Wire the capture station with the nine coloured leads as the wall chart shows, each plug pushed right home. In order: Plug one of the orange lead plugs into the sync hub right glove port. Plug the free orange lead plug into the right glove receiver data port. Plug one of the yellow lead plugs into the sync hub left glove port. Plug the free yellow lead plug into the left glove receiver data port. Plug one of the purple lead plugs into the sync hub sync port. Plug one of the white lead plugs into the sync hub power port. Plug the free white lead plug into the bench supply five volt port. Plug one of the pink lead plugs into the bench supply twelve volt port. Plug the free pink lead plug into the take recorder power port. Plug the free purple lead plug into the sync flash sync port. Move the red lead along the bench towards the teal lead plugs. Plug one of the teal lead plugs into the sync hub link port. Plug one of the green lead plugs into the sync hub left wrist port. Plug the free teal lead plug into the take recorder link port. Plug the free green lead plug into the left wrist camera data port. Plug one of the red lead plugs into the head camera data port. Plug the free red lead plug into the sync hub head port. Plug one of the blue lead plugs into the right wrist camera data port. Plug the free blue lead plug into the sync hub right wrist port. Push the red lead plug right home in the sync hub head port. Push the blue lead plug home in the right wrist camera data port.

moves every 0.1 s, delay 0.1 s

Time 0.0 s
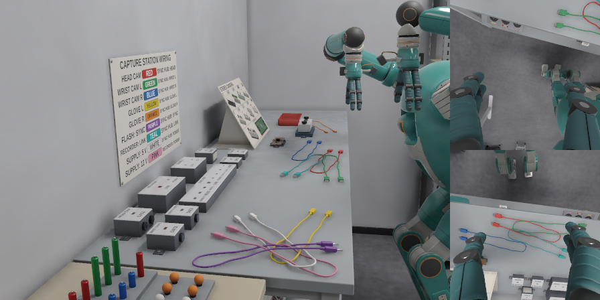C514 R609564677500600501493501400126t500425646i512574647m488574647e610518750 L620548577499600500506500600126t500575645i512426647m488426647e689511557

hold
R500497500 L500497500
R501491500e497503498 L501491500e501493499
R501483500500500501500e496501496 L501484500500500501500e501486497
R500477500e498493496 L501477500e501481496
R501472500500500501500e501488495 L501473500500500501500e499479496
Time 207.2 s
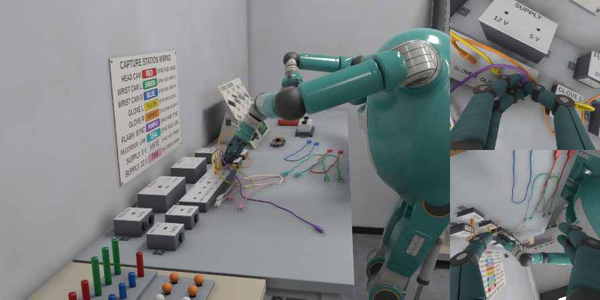C514 R562567722492567426591475467100t500441645i512558647m488558647e641537758 L492603642442581505487485598008t500513644i512484647m488492644e539546567

Rt500505500i500488500m500488500 L504495499t500506501i500498499m500488503
Rt500506500i500488500m500488500 L509492498t500501501m500496501
Rt500508500i500488500m500488500 L513486498t500499500
Rt500508500i500488500m500488500 L518480496500499499500m500502500
Rt500509500i500488500m500488500 L522476495500497498500t500494498i500504499m500506498
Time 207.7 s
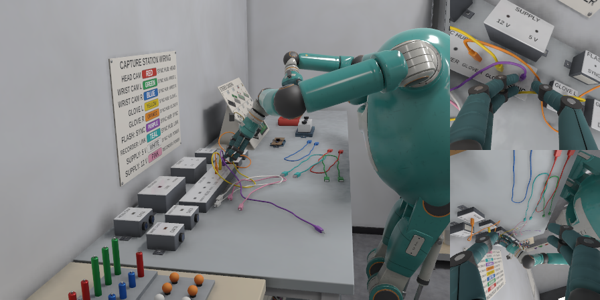C514 R562567722492567426591475467076t500449646i512542647m488542647e641537758 L496597642442581505487485598020t500519646i512482646m488482647e538543565

Rt500509500i500488500m500488500 L523476492500493495500t500491496i500507498m500508497
Rt500509500i500488500m500488500 L523480489500488491500t500501500i500501500m500499500
Rt500510500i500488500m500488500 L523485486501482488500i500498501
Rt500512500i500488500m500488500 L522488485501479486500e499493504
Rt500512500i500495500m500494500 L521490484500478485500t500502501e497484502
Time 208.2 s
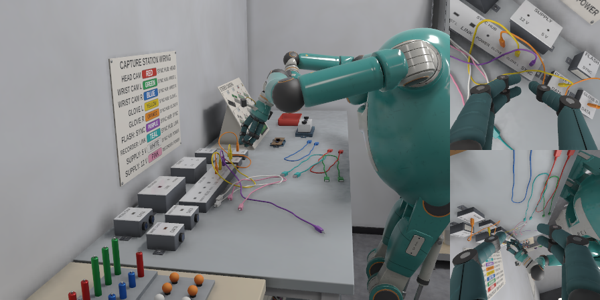C514 R562567722492567426591475467044t500463646i512524647m488524647e641537758 L510586636454589496464486592015t500517645i512484646m488485646e537539566

Rt500512500i500495500m500495500 L519490483500477484500e496479499
Rt500512500 L519493483501477484500e496480496
Rt500504499i500495499m500495499 L519493484501478484500e497480493
Rt500514495i500487496m500487496 L518494485501478484500m500499500e498480491
Rt500504499i500498499m500497499 L518494485501477485500e498481488
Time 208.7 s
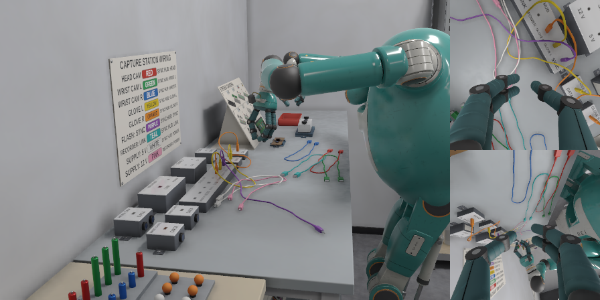C514 R562567722492567426591475467017t500480644i512514646m488514646e641537758 L523581627490598486423501564018t500518645i512483646m488484646e535527562

Rt500512496i500493497m500493497 L518495484500477484500e499483486
Rt500497503i500507502m500507502 L517495485501478484500e500490484
Ri500506502 L515494487501480486500
L512497489501482487500
L507498494501487491500
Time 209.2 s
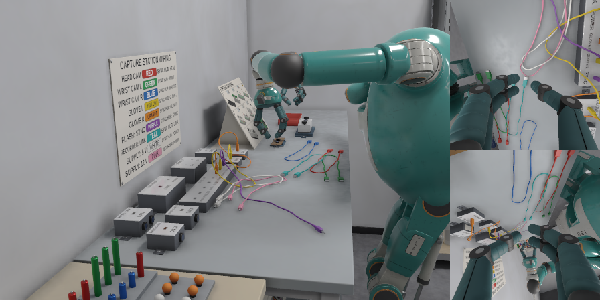C514 R562567722492567426591475467016t500483645i512516646m488516646e641537758 L532578621519598490408521533018t500518645i512483646m488483646e536524554

Rt500499500 L503499497500493495500
L501500499500497497500
hold
hold
hold
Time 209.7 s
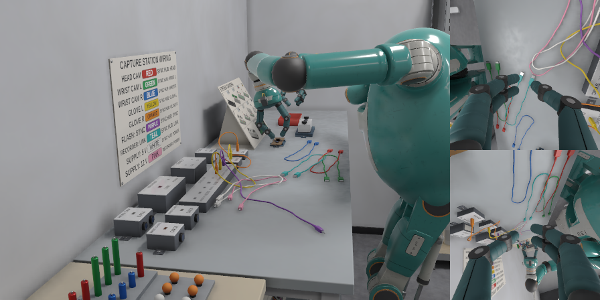C514 R562567722492567426591475467019t500481646i512517646m488517647e641537758 L534577620527596494407528524018t500518645i512483646m488483646e536524552

Lt500504502i500495502m500496502
Lt500526504i500474504m500474504
Lt500556498i500448500m500450500
Lt500569485i500435489m500430486
Lt500558476i500446482m500446483
Li500462480m500462480
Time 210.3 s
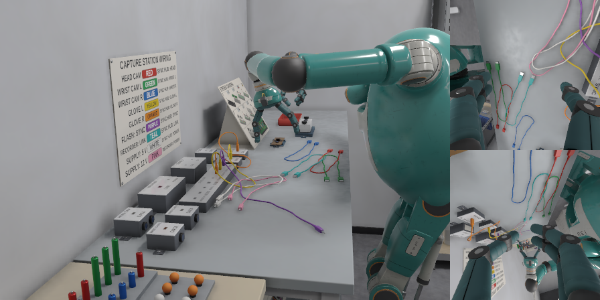C514 R562567722492567426591475467019t500481646i512517646m488517647e641537758 L534577620527596494407528524126t500588637i512418642m488416641e536524552

Lt500513490
Lt500507494
Lt500506494i500496497m500496497
Lt500502497
B500501500
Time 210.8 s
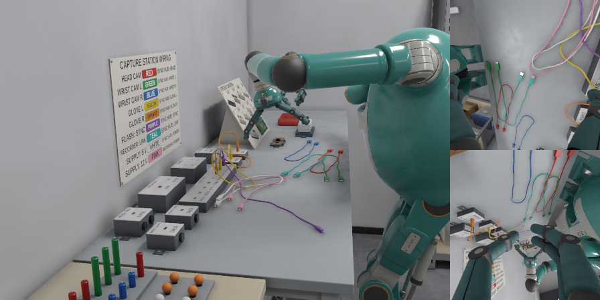C514 R562568722492567426591475467019t500481646i512517646m488517647e641537758 L534577620527596494407528524126t500602626i512398629m488398629e536524552

B500504500
B499509500
B499515500
B499519500
B499523500
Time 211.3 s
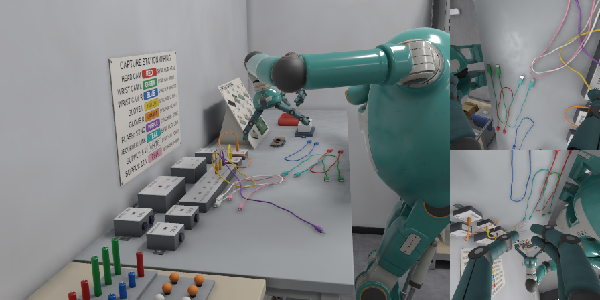C514 R561568716492567426591475467019t500481646i512517646m488517647e639537752 L532577614527596493407528524126t500601626i512398629m488398628e535524546

B499526499
B498529499
B498532500
B498534500
B498536500
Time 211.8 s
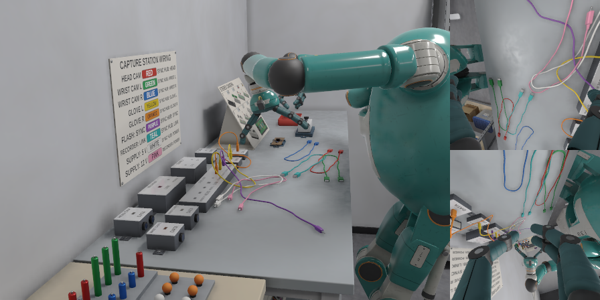C514 R557568698492567426591475467019t500481646i512517646m488517647e636537735 L528577596527596493407528524126t500601626i512398629m488398628e531524530

B498537499
B498536499
B498536500
B498535500
B498533499
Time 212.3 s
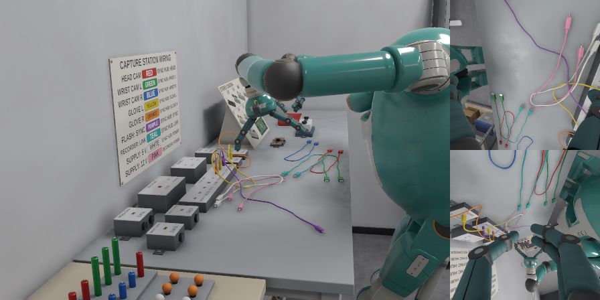C514 R553568680492567426591475467019t500481646i512517646m488517647e632537716 L525577578527596493407528524126t500601626i512398629m488398628e527524511

B498531499
B499529500
B499526500
B499522500
B499517500
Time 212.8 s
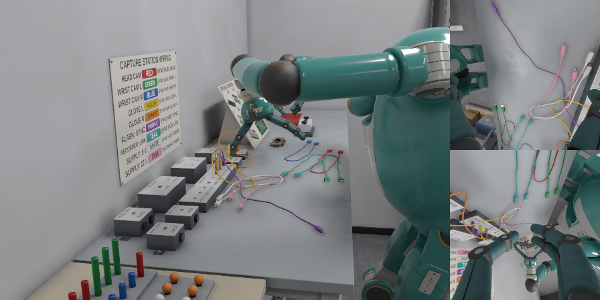C514 R550567665491567426591475467019t500481646i512517646m488517647e629537701 L521578563527596494407528524126t500601626i512398629m488398628e523524496

B499513500
B499509500
hold
hold
hold
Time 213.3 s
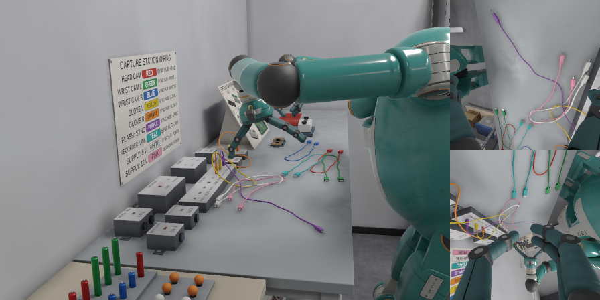C514 R549568661491567426591475467019t500481646i512517646m488517647e628537697 L520577560527596493407528524126t500601626i512398629m488398628e522524492

L497505501
L493512501
L488520502
L485526504
L484530504
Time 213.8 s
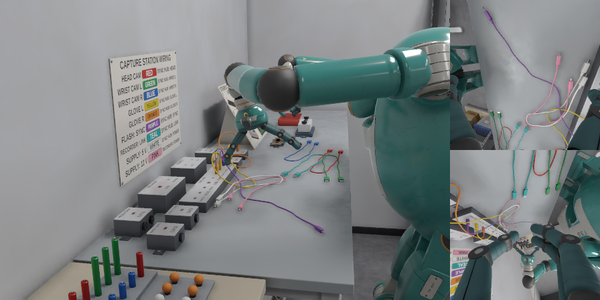C514 R549568661491567426591475467019t500481646i512517646m488517647e628537697 L516586560527596493407528524126t500601626i512398629m488398628e522528494

L484530503500499500500
L486527503
L489523503
L493516502500500501500
L496509501
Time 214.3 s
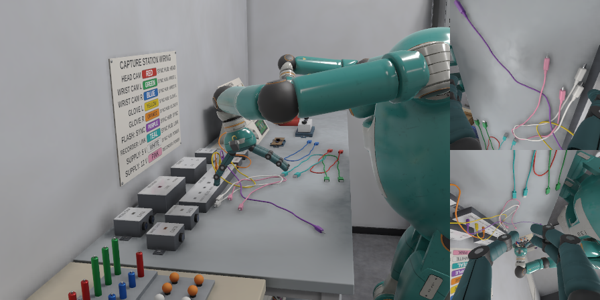C514 R549568661491567426591475467019t500481646i512517646m488517647e628537697 L509600561527596493407528523126t500601626i512398629m488398628e523535498

L498504501
hold
hold
hold
L500504499
L500508498
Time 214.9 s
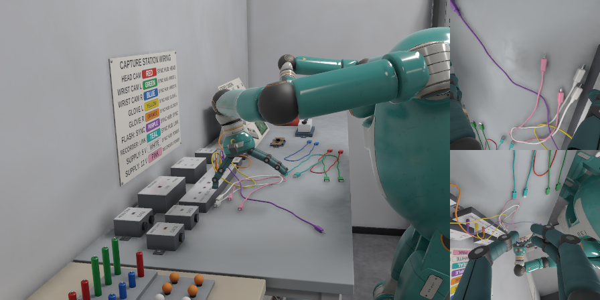C514 R549568661491567426591475467019t500481646i512517646m488517647e628537697 L508601561527596493407528523126t500601626i512398629m488398628e523536499

L499511498
L499512498
L499511499
L499509499
L500508500
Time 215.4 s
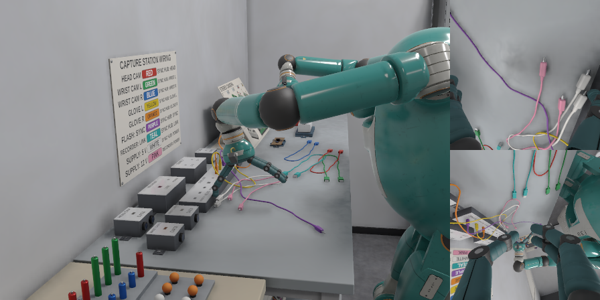C514 R549568661491567426591475467019t500481646i512517646m488517647e628537697 L508607560527596493407527523126t500601626i512398629m488398628e524538499

L500508500
L500507500
L500505500t500502499
hold
L500502500
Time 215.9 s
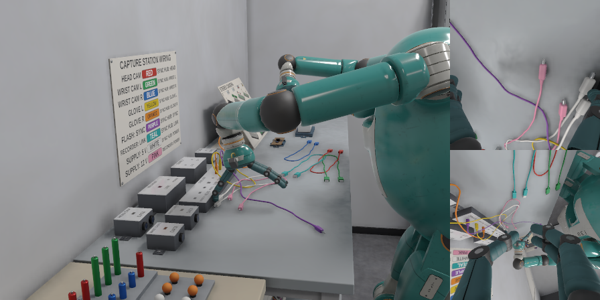C514 R549567661491567426591475467019t500481646i512517646m488517647e628537697 L508610560526596493407527523126t500602626i512398629m488398628e524540499

hold
hold
L499502500
L500503500t500502498
L503504499
L505504498
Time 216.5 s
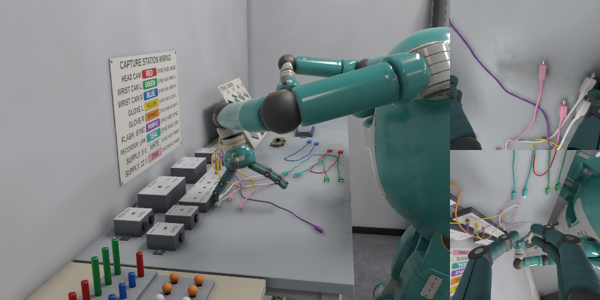C514 R549568661491567426591475467019t500481646i512517646m488517647e628537697 L508610560525597493406526523126t500602626i512398629m488398628e524540498

L508504497
L511503496
L513503494
L512503494t500499500
L508499497
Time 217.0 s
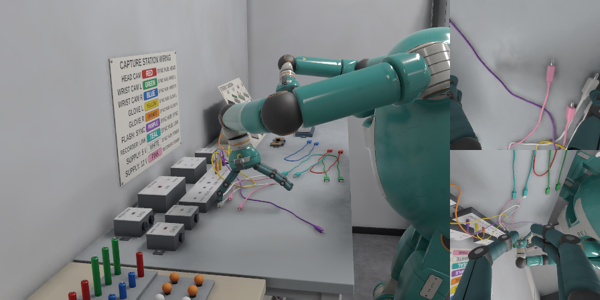C514 R549568661491567426591475467019t500481646i512517646m488517647e628537697 L513610559524597494406525523126t500603625i512398629m488398628e524540495

L504493499
L501485500
L499478501
L499478501
L500482500t500501500
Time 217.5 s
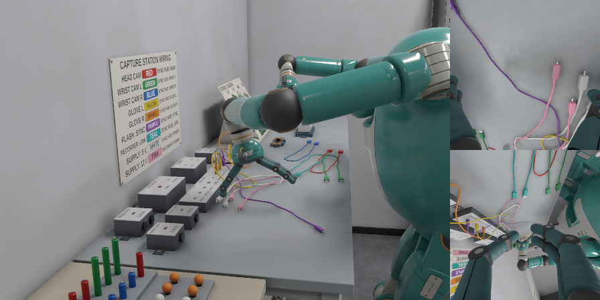C514 R549567661491567426591475467019t500481646i512517646m488517647e628537697 L514602559526596493407527523126t500601626i512398629m488398628e524536494

L500490500
L500497500
hold
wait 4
L500501499
hold
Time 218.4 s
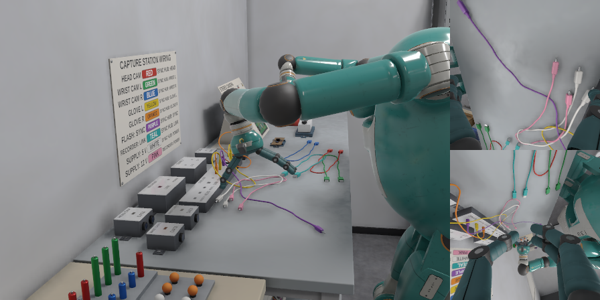C514 R549568661491567426591475467019t500481646i512517646m488517647e628537697 L514600559527596493407528523126t500602626i512398629m488398628e523535494

hold
hold
L498505502
L496510504
L495514505
L495516506
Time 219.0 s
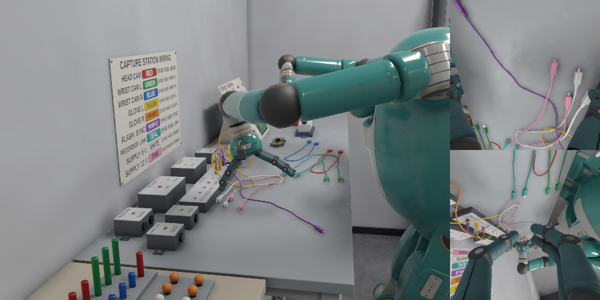C514 R549568661491567426591475467019t500481646i512517646m488517647e628537697 L513602560527596493407528523126t500602626i512398629m488398628e524537496

L496516504
L498514503
L499512501
L500510501
L501508501
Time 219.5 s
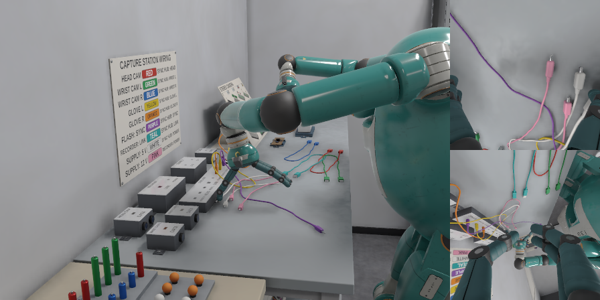C514 R549568661491567426591475467019t500481646i512517646m488517647e628537697 L511610561527596493407528523126t500602626i512398629m488398628e524541499

L503507502
L505504504
L507502505
L509502506t500499500
L509501505
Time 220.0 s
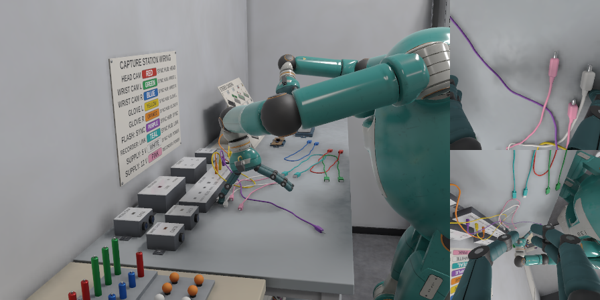C514 R549568661491567426591475467019t500481646i512517646m488517647e628537697 L513613563526596493406527523126t500603625i512398629m488398628e524542500

L510501503
L511501501
L512501499
L511500499
L506496499
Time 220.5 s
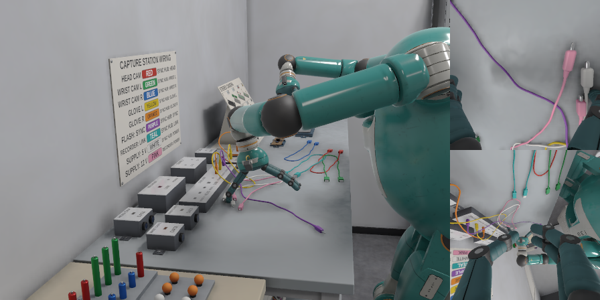C514 R549568661491567426591475467019t500481646i512517646m488517647e628537697 L519613565526596493406527523126t500602625i512398629m488398628e525543499

L501491500
L498482501
L498476501
L498476500
L499480500
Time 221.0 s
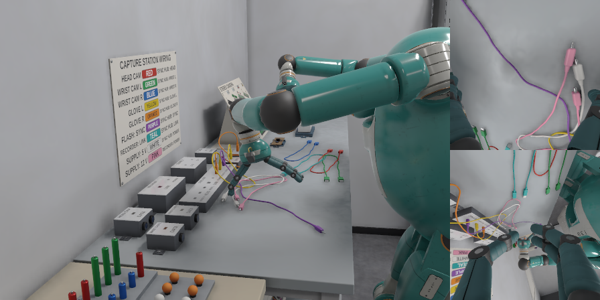C514 R549567661491567426591475467019t500481646i512517646m488517647e628537697 L519604565526596493407527523126t500602626i512398629m488398628e524538498

L500488500
hold
hold
hold
L505505498
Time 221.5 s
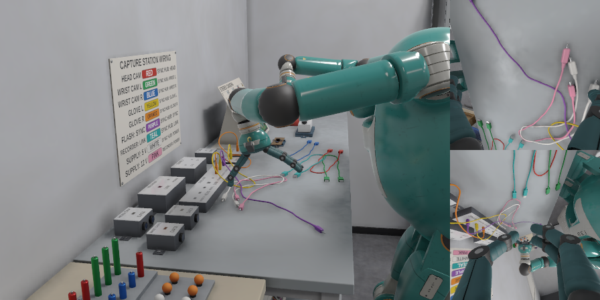C514 R549568661491567426591475467019t500481646i512517646m488517647e628537697 L519600565527596493407528523126t500602626i512398629m488398628e523536498

L509511496
L512515495
L514516495
L512516495
L507514497
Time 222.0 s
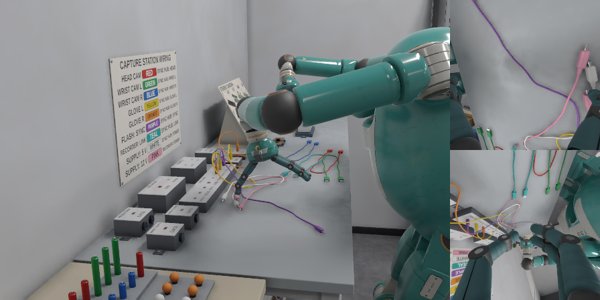C514 R549568661491567426591475467019t500481646i512517646m488517647e628537697 L525607563527596493407527523126t500602626i512398629m488398628e524541495

L503512499
L502510500
L505508499
L509506498
L513504497
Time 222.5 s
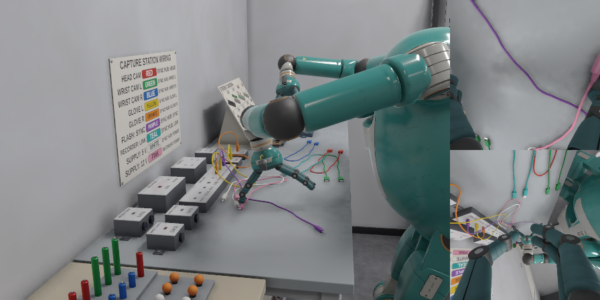C514 R549567661491567426591475467019t500481646i512517646m488517647e628537697 L529613562526596493407527523126t500602625i512398629m488398628e525543495

L517502496
L520502496500500499500
L519501496
L516499496
L510497497
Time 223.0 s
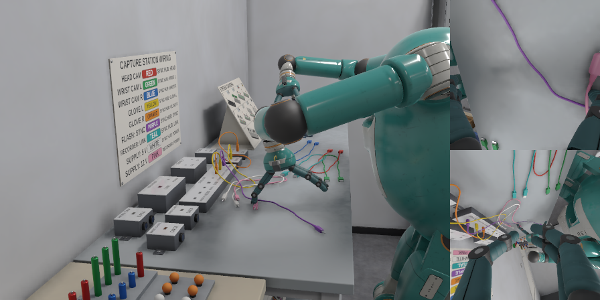C514 R549568661491567426591475467019t500481646i512517646m488517647e628537697 L538612561526596493406527523126t500602625i512398629m488398628e526544492

L498491500
L487486502
L479486503
L474488504
L471494504
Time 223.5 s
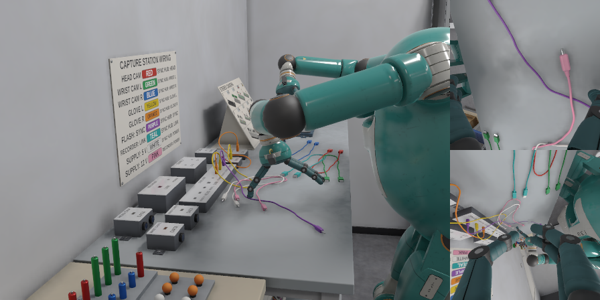C514 R549568661491567426591475467019t500481646i512517646m488517647e628537697 L530606561527596493407528523126t500602626i512398629m488398628e525540493

L470500505
L473504504
L478506503
L487509502
L496511501
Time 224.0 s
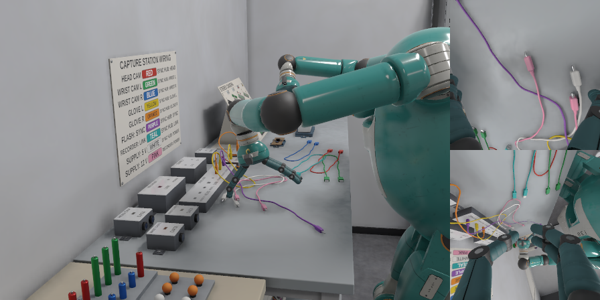C514 R549568661491567426591475467019t500481646i512517646m488517647e628537697 L517609563527596493407528523126t500602626i512398629m488398628e524540497

L500511500
L502510500
L506507501
L510503501
L513502501
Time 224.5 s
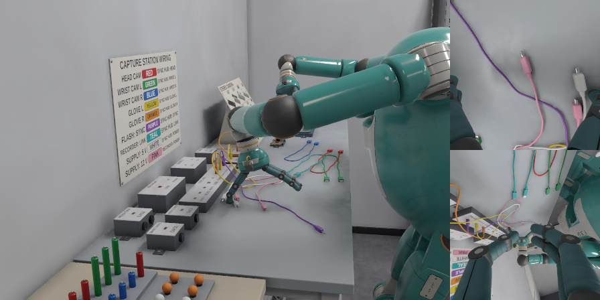C514 R549567661491567426591475467019t500481646i512517646m488517647e628537697 L519613563526596493406527523126t500602625i512398629m488398628e525543497

L514501501
L514501501
L512500500
L506496500
L500491500
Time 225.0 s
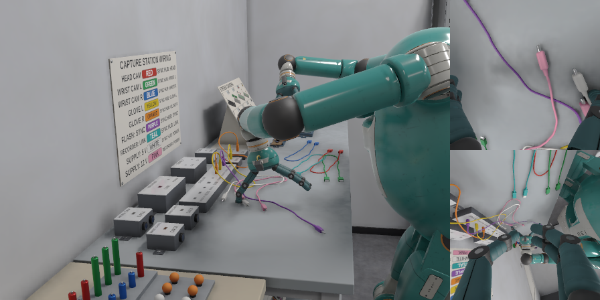C514 R549568661491567426591475467019t500481646i512517646m488517647e628537697 L525612564526596493407527523126t500602625i512398629m488398628e525543497

L496483501
L495477500
L496475499
L497479499
L498488500
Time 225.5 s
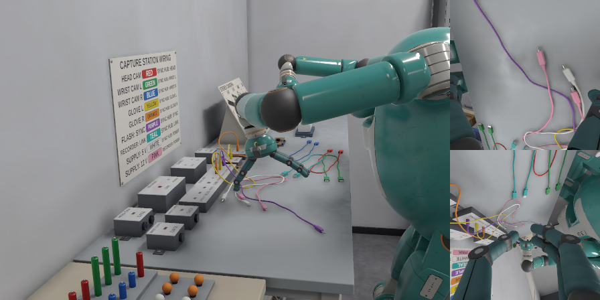C514 R549567661491567426591475467019t500481646i512517646m488517647e628537697 L523601564527596493407527523126t500602626i512398629m488398628e524537496

hold
L500500500
hold
R500500499 L500499499
R497502494500499500500 L498496494502499499500
R493504488500498500500 L495492486505498499500
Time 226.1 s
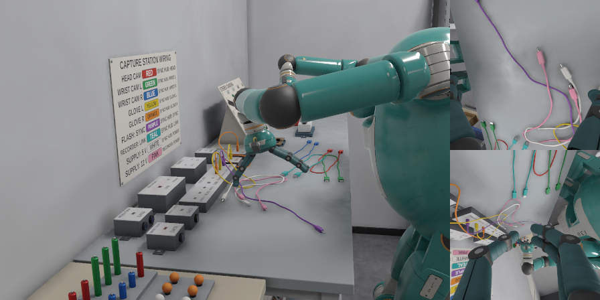C514 R549568660492567426591475467019t500481646i512517646m488517647e627537697 L523599563527596495407528523126t500602626i512398629m488398628e524536494

R488507477500496499500 L491486474510497498500
R483510467500494499500 L487478463514496496500
R478512459500493499500 L485474455517494495500
R476513455501492499500 L483472452519494495500
R476514454501492499500 L483471452519494495500
